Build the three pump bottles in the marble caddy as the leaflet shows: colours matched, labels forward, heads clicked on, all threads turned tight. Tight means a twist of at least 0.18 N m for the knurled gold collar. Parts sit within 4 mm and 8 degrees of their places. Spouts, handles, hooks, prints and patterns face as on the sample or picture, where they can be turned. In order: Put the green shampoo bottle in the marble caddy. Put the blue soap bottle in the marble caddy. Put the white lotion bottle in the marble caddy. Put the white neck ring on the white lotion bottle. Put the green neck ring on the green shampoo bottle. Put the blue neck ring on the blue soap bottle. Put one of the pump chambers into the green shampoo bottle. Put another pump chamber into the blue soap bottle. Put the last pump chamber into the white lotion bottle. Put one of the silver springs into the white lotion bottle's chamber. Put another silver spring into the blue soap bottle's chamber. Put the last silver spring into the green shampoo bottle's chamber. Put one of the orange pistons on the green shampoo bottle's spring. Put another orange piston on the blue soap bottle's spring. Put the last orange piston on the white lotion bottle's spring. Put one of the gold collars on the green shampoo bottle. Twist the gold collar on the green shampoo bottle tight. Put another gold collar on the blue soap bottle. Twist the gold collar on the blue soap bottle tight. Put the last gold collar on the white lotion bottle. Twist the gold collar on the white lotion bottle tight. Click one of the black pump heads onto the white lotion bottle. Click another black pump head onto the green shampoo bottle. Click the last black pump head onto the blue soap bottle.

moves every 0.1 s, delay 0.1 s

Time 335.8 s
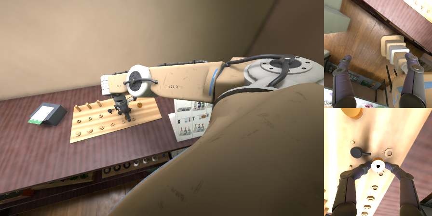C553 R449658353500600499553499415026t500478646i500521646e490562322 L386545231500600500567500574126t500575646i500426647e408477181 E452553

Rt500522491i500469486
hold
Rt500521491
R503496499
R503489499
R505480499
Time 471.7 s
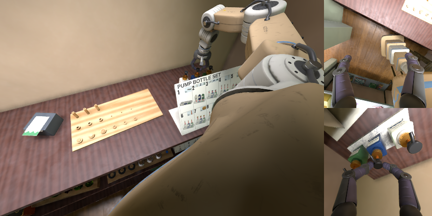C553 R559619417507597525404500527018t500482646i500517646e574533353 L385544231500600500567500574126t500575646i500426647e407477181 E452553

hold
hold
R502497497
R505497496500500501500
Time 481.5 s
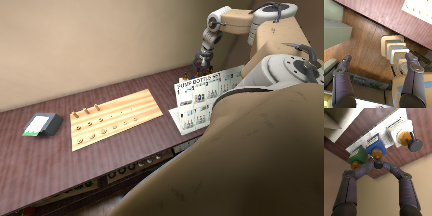C553 R560619417501596528405492529017t500484645i500518646e580534350 L385544231500600500567500574126t500575646i500426647e407477181 E452553

R500498498502500503500
R500498498502500503500
hold
hold
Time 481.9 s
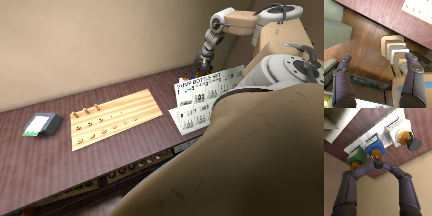C553 R560619417497595530405488529017t500484645i500518646e582535348 L385544231500600500567500574126t500575646i500426647e407477181 E452553

hold
hold
hold
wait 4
R500497499499500497500
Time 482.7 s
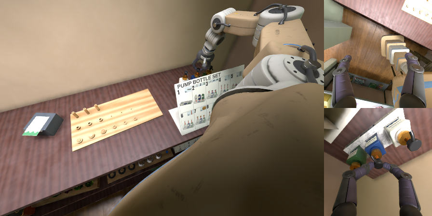C553 R560619417497595530405488529017t500484645i500518646e583535348 L385544231500600500567500574126t500575646i500426647e407477181 E452553

R499497499497500494500t500528485i500457473
R499498498496500492500t500529484i500456471
R499499498497500493500t500530483
R501501498498500496500
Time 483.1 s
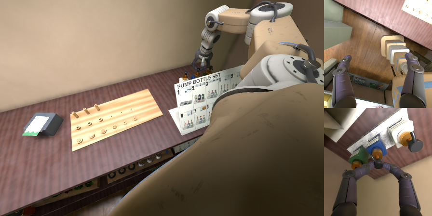C553 R560619417505596526404497529016t500484645i500517646e577534351 L385544231500600500567500574126t500575646i500426647e407477181 E452553

R502502498
R502503498
R502504499500502499500
R502504499500508499500
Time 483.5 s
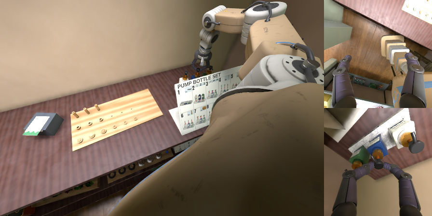C553 R560619418507597525404499529016t500485644i500518646e574534353 L385544232500600500567500574126t500575646i500426647e408477181 E452553

R502504498500515500500
R501504499500518500500
R501503499499516500500
R501503498499504500500
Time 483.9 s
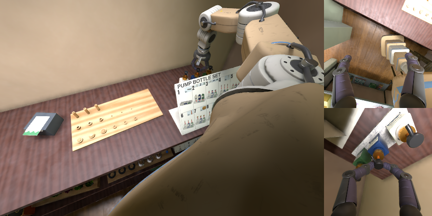C553 R560619418512597523413500549016t500485644i500518645e571535354 L385545232500600500567500574126t500575646i500426647e408477182 E452553

R502503498500490499500
R503503498500483500500
R503504498500482500500
R502504498500489500500
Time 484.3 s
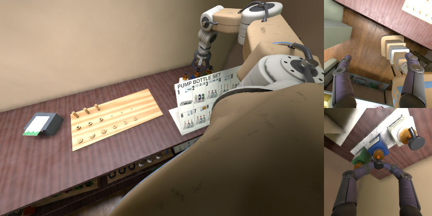C553 R561619418509597525407500536016t500485644i500518645e572535354 L385544232500600500567500574126t500575646i500426647e408477182 E452553

hold
hold
hold
R501501498t500527486i500458474e496497501 Le500500502
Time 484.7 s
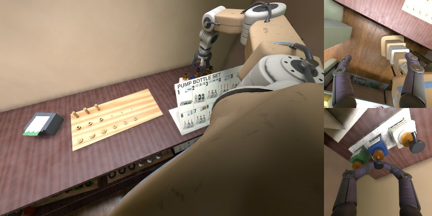C553 R560619418508596525405500530016t500485644i500518645e574535353 L385545232500600500567500574126t500575646i500426647e408477182 E452553

R501499498t500522490i500464481
R501498499t500519492i500468484
R500497498t500517493i500472486
Rt500516493i500474488
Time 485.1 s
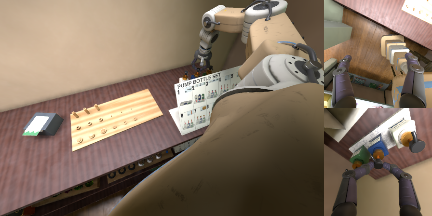C553 R560619417508597525405500530017t500484645i500517646e574533353 L385544232500600500567500574126t500575646i500426647e408477181 E452553

Rt500515494i500476489
Rt500514494i500478490
Rt500513495i500479491
Rt500510496i500484494
Rt500504499i500494498
Rt500499500i500501500
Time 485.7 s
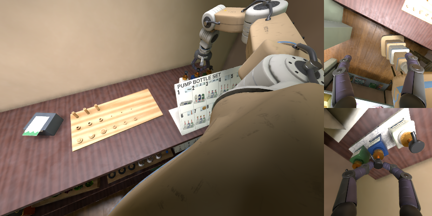C553 R560619417508597525405500530018t500483646i500518646e574533352 L385544231500600500567500574126t500575646i500426647e407477181 E452553

Rt500497500i500503500
Rt500495500i500505500
Rt500492500i500508500
Ri500506500
Rt500496500
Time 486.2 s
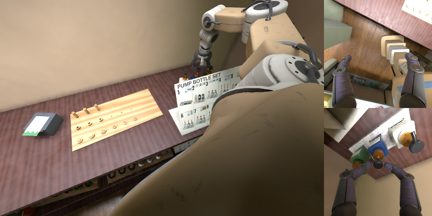C553 R560619417508597525405500530031t500476646i500524646e574533352 L385544231500600500567500574126t500575646i500426647e407477181 E452553

hold
hold
R500491498t500494500i500506501
R500483498t500488500i500512501
R499473498
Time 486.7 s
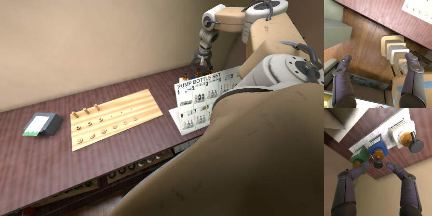C553 R560618417508597525405500530038t500472646i500527646e575533352 L385544231500600500567500574126t500575646i500426647e407477181 E452553

R497465497i500507500
R491463495
R485466492
R481475490
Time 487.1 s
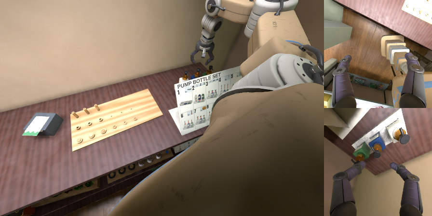C553 R558605416507597525405499530059t500462646i500537647e575529352 L385544231500600500567500574126t500575646i500426647e407477181 E452553

R479485489
R483492491
R489496494
R494498496
